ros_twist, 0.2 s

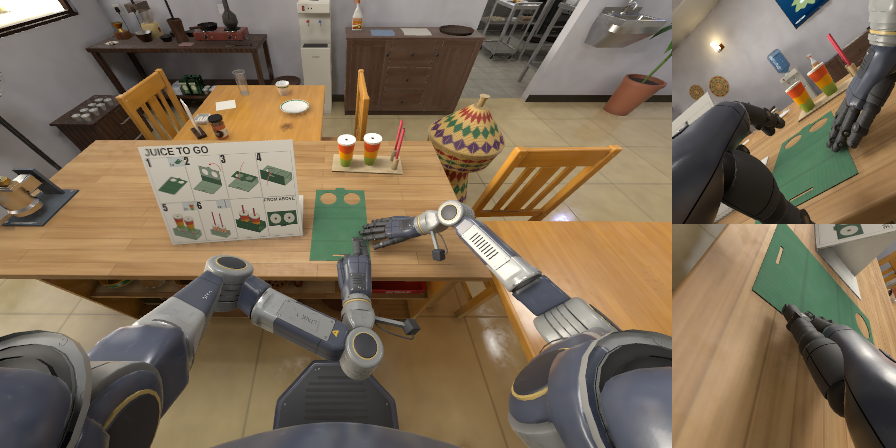R 518 -187 -17, 17 1 -98, 19 98 5, 30, tips 56 104 75, 24 143 98, 4 154 101, -18 145 97, -40 119 89. L 391 -60 83, 65 0 -76, -76 0 -65, 96, tips 15 12 123, 23 -106 124, 6 -106 125, -10 -40 66, -21 -39 60. Base. Head 0 52. Camera 108 -1 618, 62 0 -79, 0 -100 0

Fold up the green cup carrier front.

right_twist: {linear: {x: -0.133, y: 0.003, z: -0.002}, angular: {x: 0.03, y: 0.02, z: 0.02}}
right_gripper: {position: 0.029}
right_thumb: {thumb_x: 0.000, thumb_y: 0.000, thumb_z: 0.000}
right_index: {index_x: 0.005, index_y: 0.002, index_z: -0.003}
right_middle: {middle_x: 0.002, middle_y: 0.006, middle_z: -0.007}
right_ring: {ring_x: 0.000, ring_y: 0.000, ring_z: 0.000}
right_little: {little_x: 0.000, little_y: 0.000, little_z: 0.000}
left_twist: {linear: {x: -0.002, y: 0.000, z: -0.029}, angular: {x: 0.00, y: 0.00, z: 0.00}}
left_gripper: {position: 0.096}
left_thumb: {thumb_x: 0.000, thumb_y: 0.000, thumb_z: 0.000}
left_index: {index_x: 0.000, index_y: 0.000, index_z: 0.000}
left_middle: {middle_x: 0.000, middle_y: 0.000, middle_z: 0.000}
left_ring: {ring_x: 0.000, ring_y: 0.000, ring_z: 0.000}
left_little: {little_x: 0.000, little_y: 0.000, little_z: 0.000}
cmd_vel: {linear: {x: 0.000, y: 0.000}, angular: {z: 0.00}}
head: {pan: 0.00, tilt: 0.00}
